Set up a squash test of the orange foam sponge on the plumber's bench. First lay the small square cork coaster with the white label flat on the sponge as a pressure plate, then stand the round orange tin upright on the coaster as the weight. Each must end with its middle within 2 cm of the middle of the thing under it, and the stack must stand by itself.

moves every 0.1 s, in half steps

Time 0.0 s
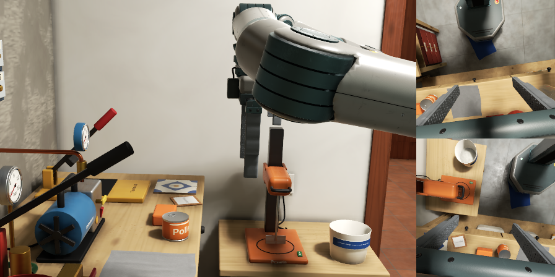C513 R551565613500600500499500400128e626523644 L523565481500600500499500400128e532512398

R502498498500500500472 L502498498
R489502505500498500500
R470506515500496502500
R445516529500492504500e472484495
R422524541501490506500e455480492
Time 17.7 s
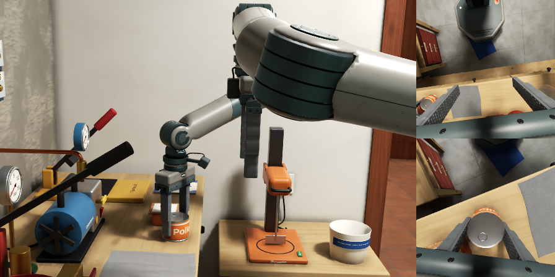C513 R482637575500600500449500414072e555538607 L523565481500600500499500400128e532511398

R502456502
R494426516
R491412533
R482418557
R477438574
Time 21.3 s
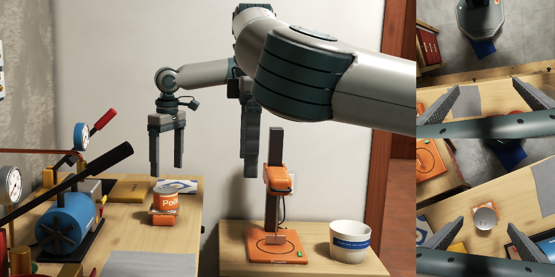C513 R474602602500600500449500414107e559523611 L523565481500600500499500400128e532512398

R545454468
R535478475
hold
R509496493
hold
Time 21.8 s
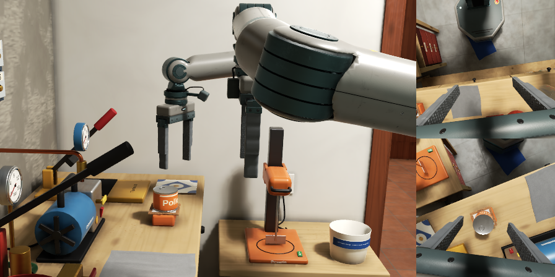C513 R480596598500600500449500414107e564520615 L523565481500600500499500400128e532512398

hold
hold
hold
hold
hold
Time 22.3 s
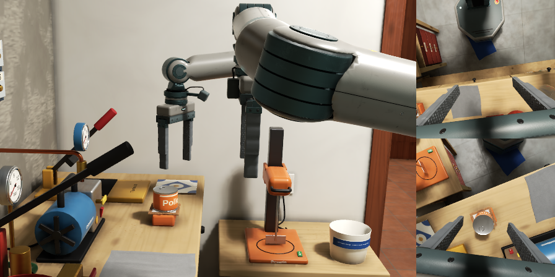C513 R480596598500600500449500414107e564520615 L523565481500600500499500400128e532512398

hold
hold
hold
hold
hold
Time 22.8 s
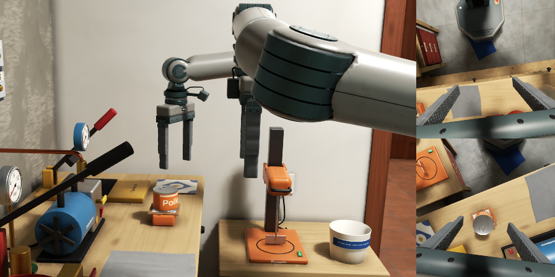C513 R480596598500600500449500414107e564520615 L523565481500600500499500400128e532512398

done
